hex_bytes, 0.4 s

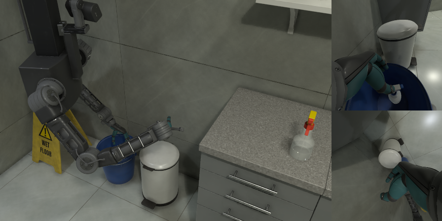R 7 1001 1267, 14 1 99, -15 99 1, 23, tips 15 21 125, 15 73 125, 7 44 74, -10 41 66. L -313 1432 1594, -6 93 -36, -100 -7 -3, 56, tips 15 -11 125, 21 -82 125, 4 -82 125, -12 -83 122. Base. Camera 1759, 0 59 81, 100 1 0

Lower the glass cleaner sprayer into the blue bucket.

done
